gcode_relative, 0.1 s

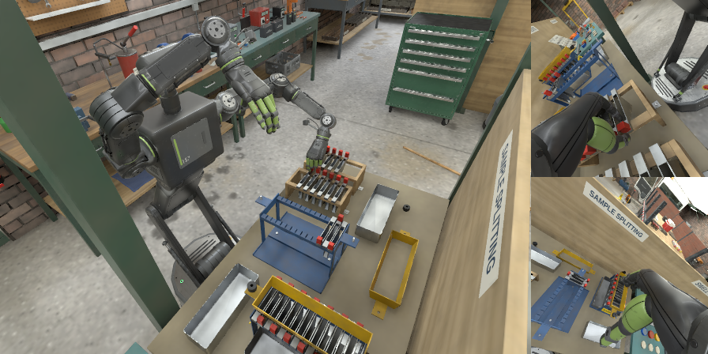R 427 9 624, 0 0 -100, 100 0 0, 96, tips 15 -12 123, 21 106 124, 4 106 125, -13 107 122, -28 104 102. L 347 443 129, 1 0 -100, -11 99 0, 14, tips 15 -26 125, 15 -68 126, 6 -43 74, -10 -40 66, -21 -39 60. Base. Camera 892 -489 1024, -50 55 -67, 77 64 -5

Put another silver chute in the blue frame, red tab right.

T2 G91 G1 X-0.2 Y-0.1 Z-0.7 A0.0 B0.0 C0.0 S14.5
